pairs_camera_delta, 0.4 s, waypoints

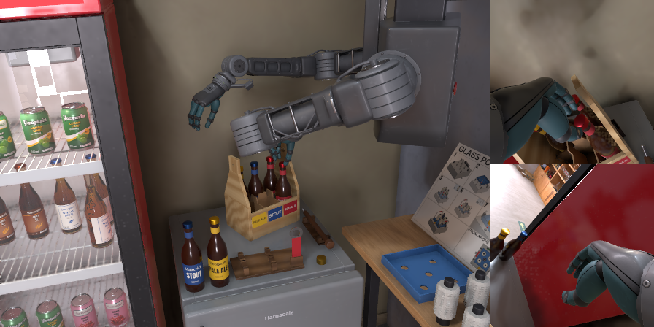R -141 -125 1417, -25 88 39, -65 14 -74, 33, tips 15 22 124, 24 71 126, 6 71 126, -10 40 66. L 129 -16 1546, -5 86 51, 57 44 -69, 33, tips 15 -23 125, 24 -71 125, 6 -71 126, -10 -40 66. Base. Camera 843, -6 -92 -39

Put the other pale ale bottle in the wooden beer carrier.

R: position x=+0 y=+1 z=+0 rotation rx=-0.1 ry=+0.1 rz=-0.2 grip=+1 thumb thumb_x=+0 thumb_y=-2 thumb_z=+0 index index_x=+0 index_y=+2 index_z=+0 middle middle_x=+0 middle_y=+2 middle_z=+0 ring ring_x=+0 ring_y=+1 ring_z=-1 | L: position x=-46 y=+41 z=-106 rotation rx=-1.3 ry=-6.7 rz=-0.9 thumb thumb_x=+0 thumb_y=+1 thumb_z=+0 index index_x=+0 index_y=-1 index_z=+0 middle middle_x=+0 middle_y=+0 middle_z=+0 ring ring_x=+0 ring_y=+0 ring_z=+0 | base forward=+0 left=+0 turn_left=+0.0
